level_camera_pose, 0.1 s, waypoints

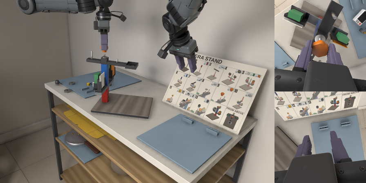R 206 234 811, 38 85 37, 69 0 -72, 43. L -147 212 1018, 0 100 0, -10 0 100, 34. Base. Camera 511, 2 39 92, 100 -4 0
R552558453538585537569500428043 L463553504500600500490500600034 B500500500

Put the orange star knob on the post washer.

R552558453538585537569500428044 L463555504500600500491500600001
